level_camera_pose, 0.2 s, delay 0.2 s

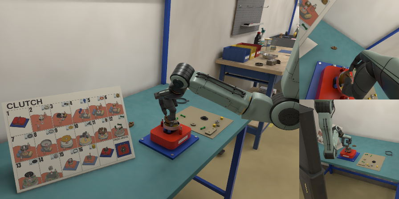R 92 460 888, 13 99 8, -33 -3 94, 14, tips 23 33 130, 23 77 131, 8 54 75, -14 51 67. Base. Camera 587, 1 39 92, 100 -3 0
R523615472513599508467497594014t500500500i500500500m500500500r500500500 B500500500

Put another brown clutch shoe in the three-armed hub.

R523617472513599507466497594000t501509496i502490495m500499501r500499501
